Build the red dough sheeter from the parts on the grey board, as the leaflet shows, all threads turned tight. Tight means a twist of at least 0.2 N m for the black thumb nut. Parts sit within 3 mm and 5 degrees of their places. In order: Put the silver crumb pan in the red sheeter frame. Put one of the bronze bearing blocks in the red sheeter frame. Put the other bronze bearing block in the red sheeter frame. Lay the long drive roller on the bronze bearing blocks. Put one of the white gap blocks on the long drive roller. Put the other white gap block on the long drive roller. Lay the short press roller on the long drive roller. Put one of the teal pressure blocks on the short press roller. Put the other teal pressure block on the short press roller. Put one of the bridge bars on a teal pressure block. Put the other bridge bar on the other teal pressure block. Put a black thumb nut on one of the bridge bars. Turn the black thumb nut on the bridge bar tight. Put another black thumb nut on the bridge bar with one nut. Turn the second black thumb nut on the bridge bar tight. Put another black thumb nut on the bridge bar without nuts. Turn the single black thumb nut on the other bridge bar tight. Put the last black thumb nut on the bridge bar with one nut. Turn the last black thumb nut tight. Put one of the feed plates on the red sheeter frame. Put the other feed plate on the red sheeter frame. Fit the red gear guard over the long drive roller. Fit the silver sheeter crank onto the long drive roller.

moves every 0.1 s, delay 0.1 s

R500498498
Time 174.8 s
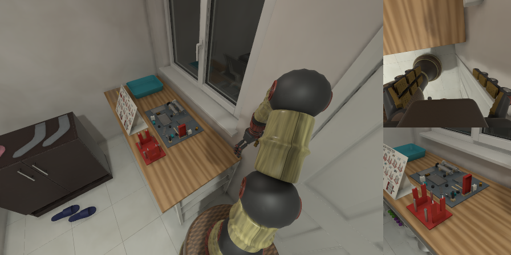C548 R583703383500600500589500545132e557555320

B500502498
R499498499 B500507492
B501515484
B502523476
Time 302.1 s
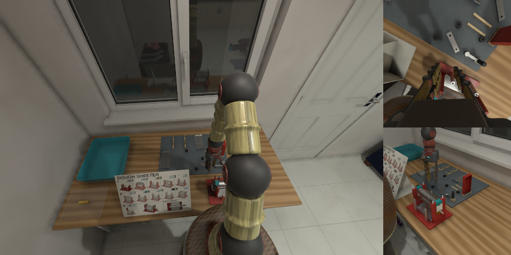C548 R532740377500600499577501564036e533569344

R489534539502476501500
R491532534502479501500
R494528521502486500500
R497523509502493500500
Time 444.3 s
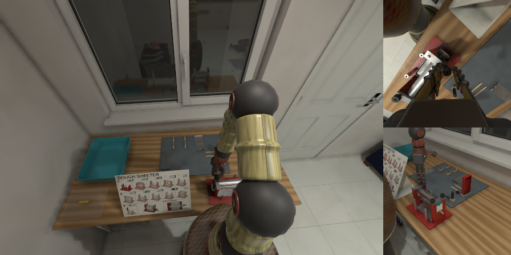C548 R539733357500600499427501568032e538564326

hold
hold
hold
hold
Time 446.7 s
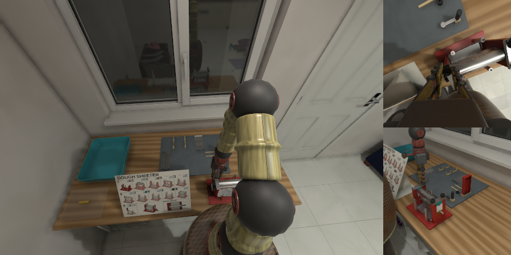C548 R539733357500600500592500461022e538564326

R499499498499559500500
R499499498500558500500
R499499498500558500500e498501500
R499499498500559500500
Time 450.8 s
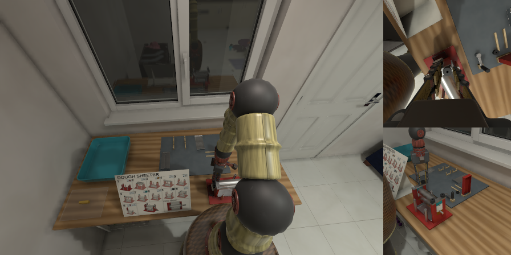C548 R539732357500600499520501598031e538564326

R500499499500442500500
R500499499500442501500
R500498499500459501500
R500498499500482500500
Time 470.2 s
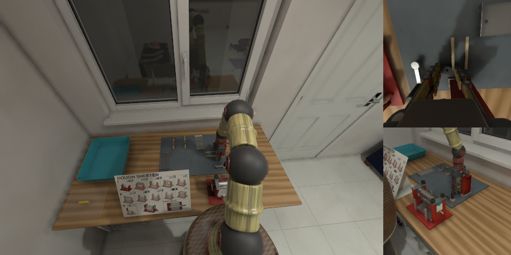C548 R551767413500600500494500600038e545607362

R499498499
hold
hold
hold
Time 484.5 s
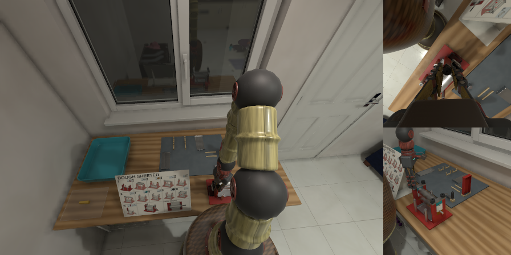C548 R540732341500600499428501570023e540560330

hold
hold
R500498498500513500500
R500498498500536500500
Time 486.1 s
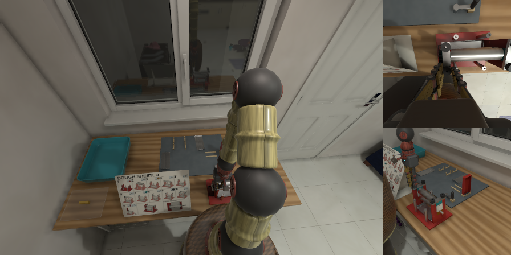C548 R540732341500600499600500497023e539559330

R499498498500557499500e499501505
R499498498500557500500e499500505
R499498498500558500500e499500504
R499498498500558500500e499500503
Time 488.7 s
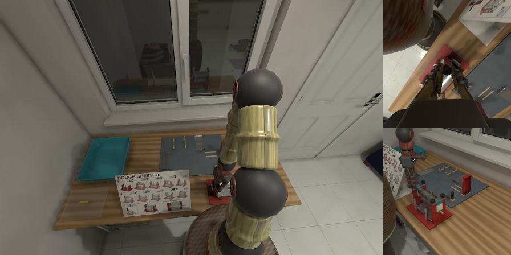C548 R540732340500600499436500577023e540560330

R500498498500547500500
R500498498500530500500
hold
hold
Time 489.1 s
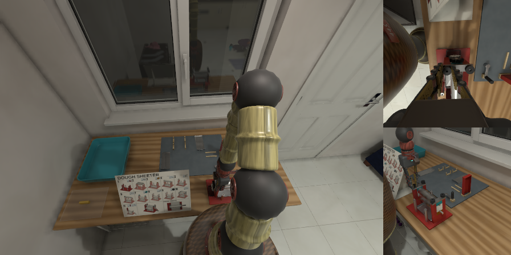C548 R540732341500600500494500600023e540560330

R500498498500519500500
R500498498500539500500
R500498498500547500500
R500498498500547500500
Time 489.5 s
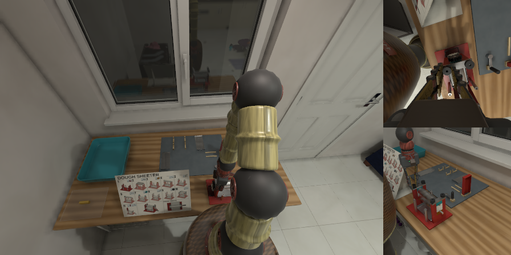C548 R540732341500600500524500597023e540560330

R500498498500547500500
R500498498500544500500
R500498498500528500500
R500498498500510500500
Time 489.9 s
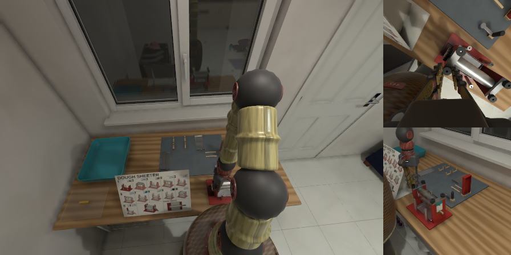C548 R540732341500600499583500556023e540560330

hold
hold
R499498498500500500510
R499498498500500500508
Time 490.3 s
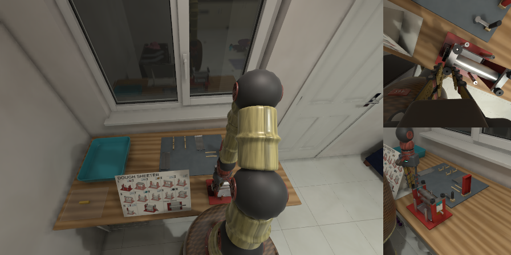C548 R541732341500600499585500553023e540560330

hold
hold
hold
hold
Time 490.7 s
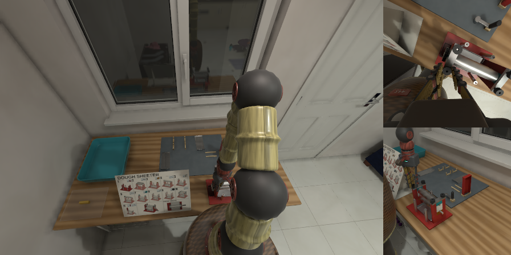C548 R540733341500600499585500553025e539560330

hold
hold
R501499499500487500500
R500498499500464500500
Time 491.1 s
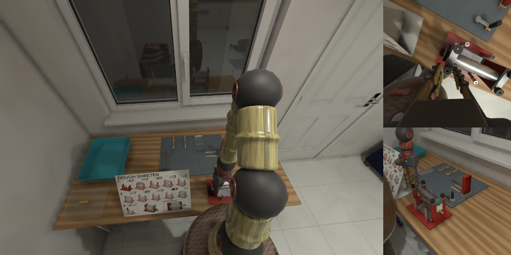C548 R540732341500600499584500554031e539560330

R500498499500447500500
R500499499500442500500
R500499499500442500500
R500499499500442500500
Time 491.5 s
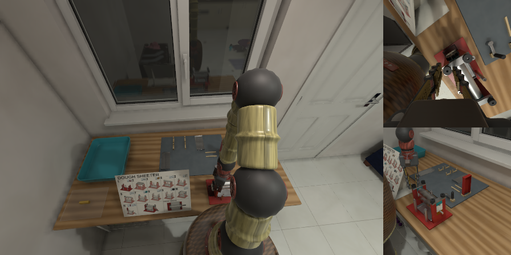C548 R540732341500600499533501594031e540560331

R500499498500442500500
R500499498500442500500
R499498499500442500500
R499498499500442500500
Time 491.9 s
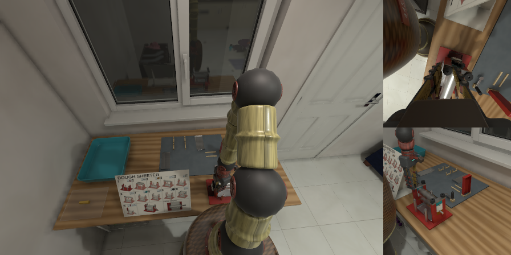C548 R540732340500600499449501586031e540560331

R500499498500442500500
R500499498500443500500
R500499498500443501500
R500499498500442501500
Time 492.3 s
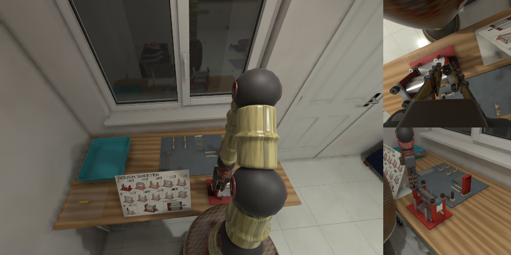C548 R540732341501600499401501516031e539560331

R500499498500442500500
R500499499500442500500
R500499499500442500500
R500499498500442500500
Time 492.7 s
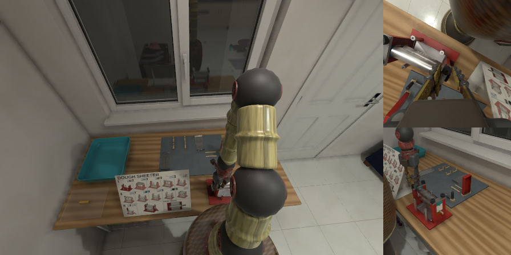C548 R540732341500600499424500434031e539559331

R500499498500442500500
R500499498500443500500
R500499498500443500500
R500499498500442500500
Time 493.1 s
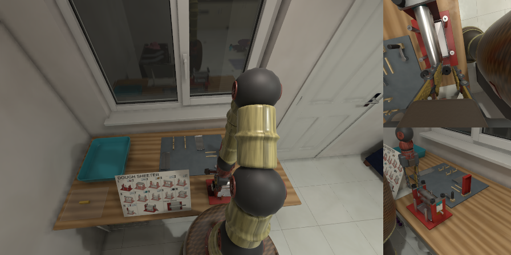C548 R540732341501600499501499400031e539559331

R500499498499442500500
R500499499499442500500
R500500500500455501500
R500500499500479501500
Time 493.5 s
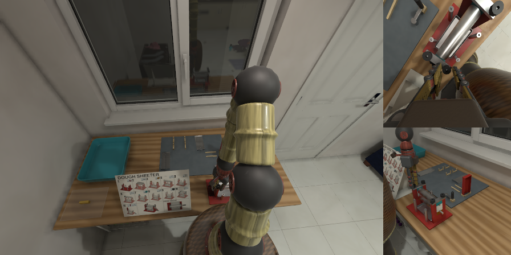C548 R540732341501600499578499437031e539559333

R501499497501495500500
hold
R499499499
R499499500500501500469
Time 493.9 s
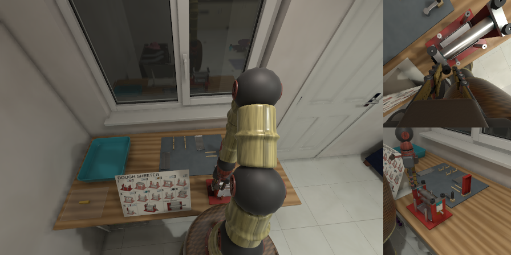C548 R540732341500600500588499453031e539559332

hold
hold
hold
hold
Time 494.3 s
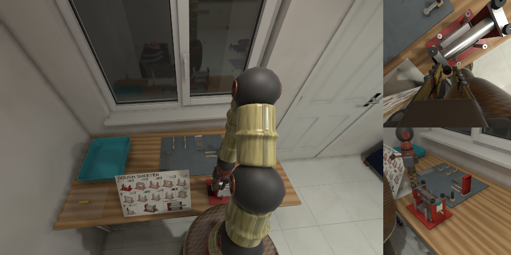C548 R540732341500600499588499453031e539559332

R500499498
hold
hold
hold
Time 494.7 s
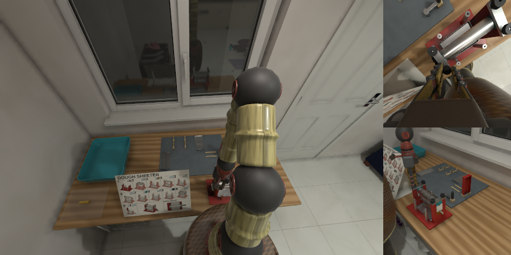C548 R540732341500600499588499453023e539559332

hold
R500499498500513500500
R500499499500536500500
R500499499500553500500
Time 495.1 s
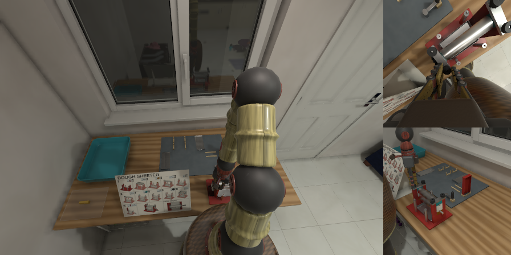C548 R540732341501600499580499440023e539559332

R500499499501558500500
R500499498501558500500
R500499498500558500500
R500499498500558500500
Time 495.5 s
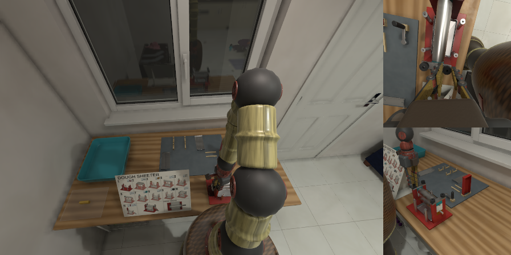C548 R540732341500600499518499402023e540560331

R500499498500558500500
R500499498500558500500
R500499498500558499500
R500499498500558499500
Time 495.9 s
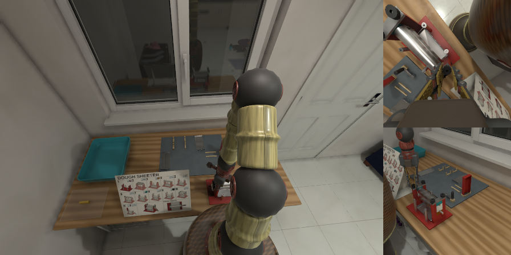C548 R540732341500600499436499423023e540560331

R500499497500558499500
R500499497500545499500
R500499497500522499500
hold
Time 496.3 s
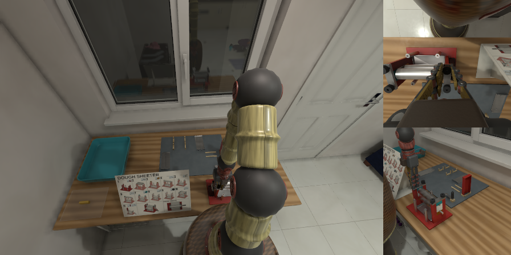C548 R540732341500600499400500493023e540560331

hold
R500499497500523500500
R500499497500547500500
R500499497500556499500
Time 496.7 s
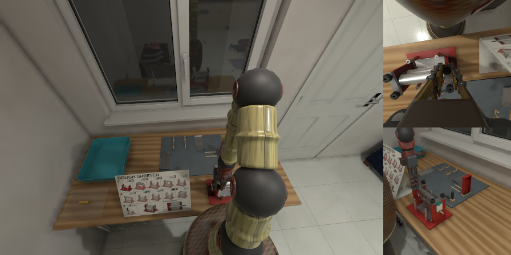C548 R540732341500600499401500512023e540560330

R499499497500557500500
R499499497500557500500
R499499497500553500500
R499499497500533500500
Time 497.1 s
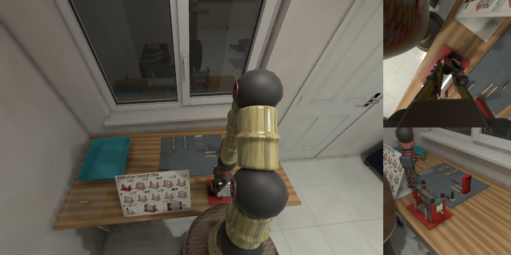C548 R540732341500600500444500583023e539560330

R499499498500512500500
hold
hold
R499499498500499500510
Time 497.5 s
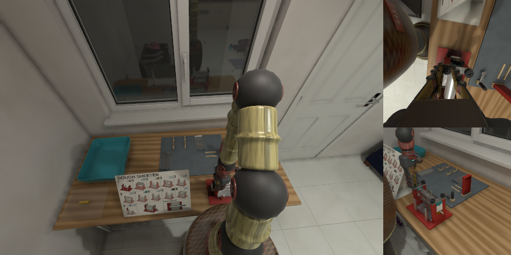C548 R540732341500600500472500596023e539560330

R499499498500499500508
hold
hold
hold
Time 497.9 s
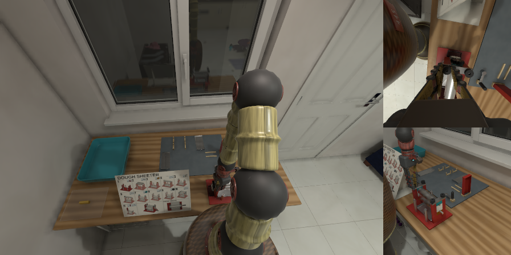C548 R540732341500600500472500596023e539560330

R499499498
hold
R500499499500499500500
R500499499500486500500
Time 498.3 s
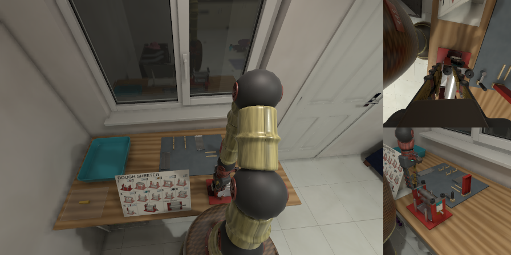C548 R540732341500600500471500596031e540560330

R500499499500464500500
R500499499500448500500
R500499498500443500500
R500499498500443500500
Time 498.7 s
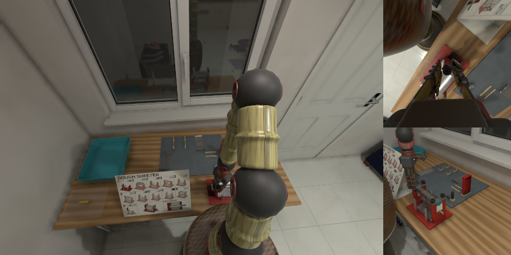C548 R540732341500600499424501565031e540560331

R500499499500443500500
R499499499500443500500
R499499499500444500500
R500499498500444500500
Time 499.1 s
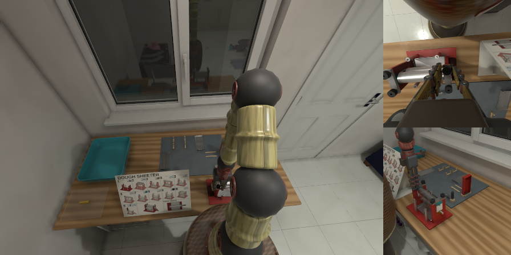C548 R540732341500600499401500485031e539560331

R500499498500443500500
R500499498500443500500
R500499498500443500500
R500499498500443501500
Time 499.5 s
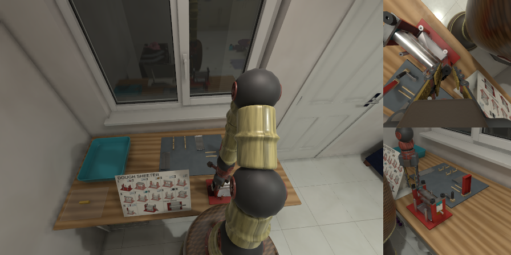C548 R540732341501600499447500416031e539560331

R500499499500444501500
R501499499500444500500
R501499498500443500500
R500499498500443500500
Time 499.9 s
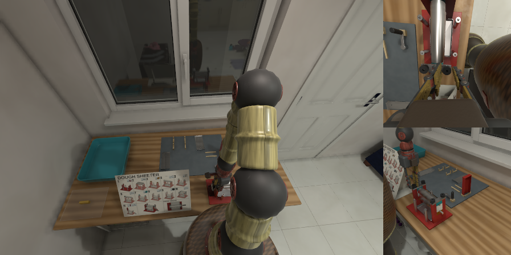C548 R540732341500600500529499404031e539560331

R500499499500443500500
R500499498500446500500
R500499498500452500500
R499499498500457500500
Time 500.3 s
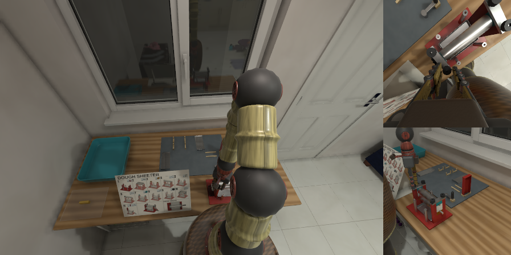C548 R540732341500600499593500464031e540560331

R500500498500466500500
R500499498500476500500
R500499499500481500500
R500499499500482500500
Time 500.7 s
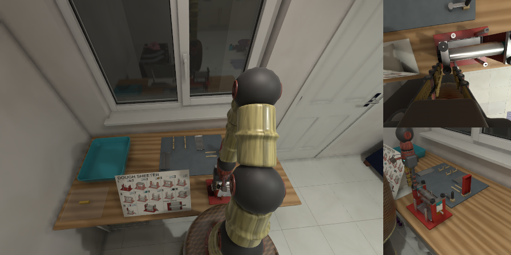C548 R540732341500600499600500502031e540560332

R500499499500482500500
R500498499500482500500
R500498499500488500500
R500498499501495500500
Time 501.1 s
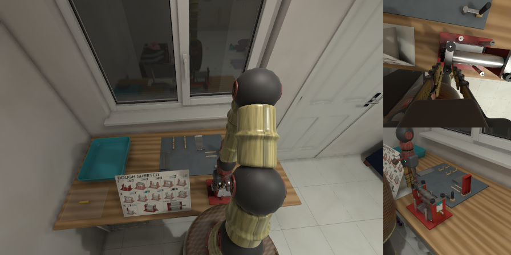C548 R540733341500600499596500528031e540560332

Re497502491
hold
hold
R500498499500500500469
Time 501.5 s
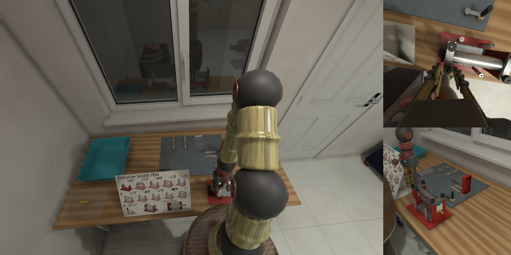C548 R540732341500600500595500530031e540560330

hold
hold
R500499499
hold
hold
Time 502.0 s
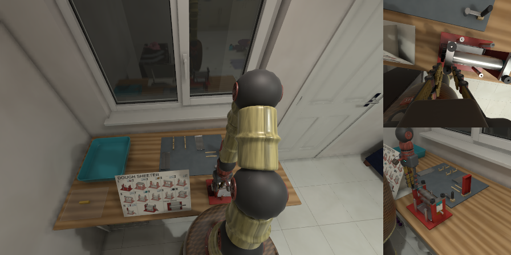C548 R540732341500600500595500530024e540560330

hold
hold
hold
hold
